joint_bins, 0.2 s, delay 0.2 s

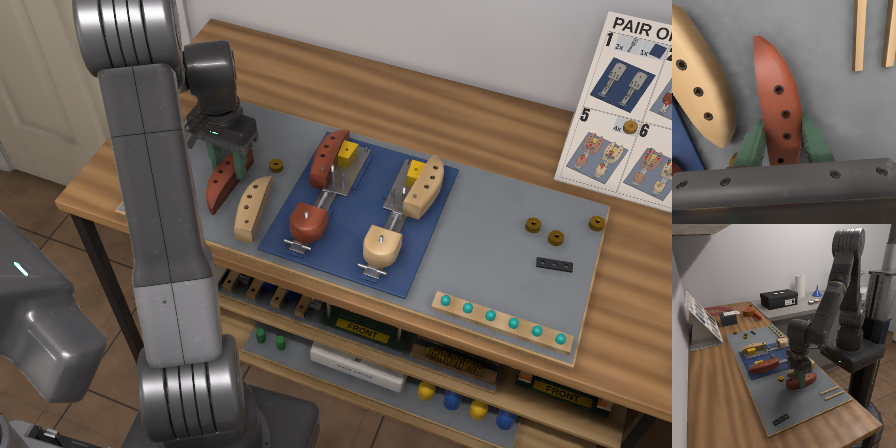R joints -26 39 89 0 51 -145, 525 152 39, 0 0 -100, 16 99 0, 37. Torso joints 453. Base. Camera -282 -285 993, 60 18 -78, 28 -96 0

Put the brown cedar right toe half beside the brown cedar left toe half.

135 121 124 128 139 171 0 128 128 128 128
